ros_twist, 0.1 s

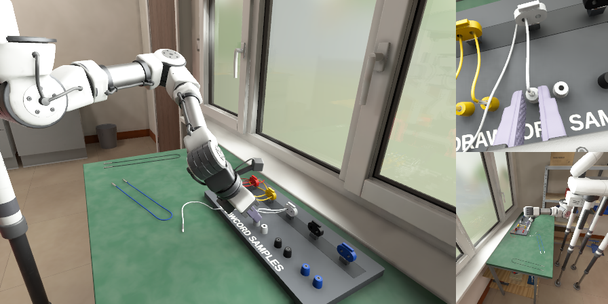R 672 -173 54, 60 -1 -80, -1 -100 0, 16. Base. Camera 323 -628 452, 47 80 -37, 87 -49 3

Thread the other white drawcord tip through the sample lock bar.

twist: {linear: {x: -0.017, y: -0.001, z: 0.123}, angular: {x: -0.03, y: 0.47, z: 0.00}}
gripper: {position: 0.016}
cmd_vel: {linear: {x: 0.000, y: 0.000}, angular: {z: 0.00}}
